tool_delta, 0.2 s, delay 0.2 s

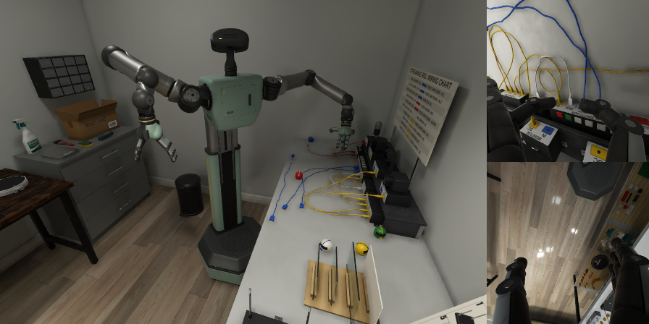R -367 417 852, 0 100 0, 100 0 8, 126, tips 0 -75 145, 23 74 147, 0 74 147, -23 74 147. L 610 622 1323, -13 90 -42, 46 43 78, 32, tips 0 25 129, 23 -102 129, 0 -24 130, -23 -102 129. Base. Camera 764, -1 46 89, 100 2 0

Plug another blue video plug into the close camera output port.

R500500500500500500500i500500500m500500500r500500500 L528412520500506528499t500500500i500500500m500500500r500500500
